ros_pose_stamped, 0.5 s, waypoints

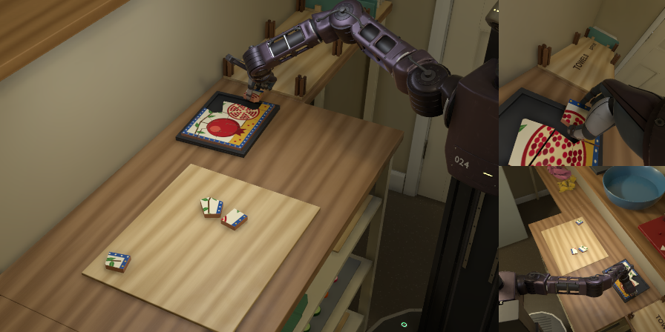R 44 -729 59, 7 -29 -95, -97 -24 0, 27, tips 12 12 104, 12 66 105, 6 38 53, -9 36 47, -18 35 43. Base. Camera 1323 502 1138, -57 -56 -60, -70 71 1
pose: {position: {x: 0.0438, y: -0.7285, z: 0.0589}, orientation: {x: 0.779, y: -0.608, z: 0.119, w: 0.093}}
gripper: {position: 0.0273}
thumb: {thumb_x: 0.0119, thumb_y: 0.0120, thumb_z: 0.1042}
index: {index_x: 0.0123, index_y: 0.0663, index_z: 0.1053}
middle: {middle_x: 0.0057, middle_y: 0.0375, middle_z: 0.0529}
ring: {ring_x: -0.0086, ring_y: 0.0355, ring_z: 0.0472}
little: {little_x: -0.0182, little_y: 0.0349, little_z: 0.0427}
base: {forward: 0.0000, left: 0.0000, turn_left: 0.000}

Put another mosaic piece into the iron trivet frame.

pose: {position: {x: 0.0500, y: -0.7292, z: 0.0446}, orientation: {x: 0.777, y: -0.612, z: 0.119, w: 0.093}}
gripper: {position: 0.0121}
thumb: {thumb_x: 0.0126, thumb_y: 0.0249, thumb_z: 0.1023}
index: {index_x: 0.0135, index_y: 0.0545, index_z: 0.1040}
middle: {middle_x: 0.0057, middle_y: 0.0371, middle_z: 0.0535}
ring: {ring_x: -0.0090, ring_y: 0.0350, ring_z: 0.0469}
little: {little_x: -0.0176, little_y: 0.0341, little_z: 0.0433}
base: {forward: -0.0002, left: -0.0001, turn_left: 0.000}
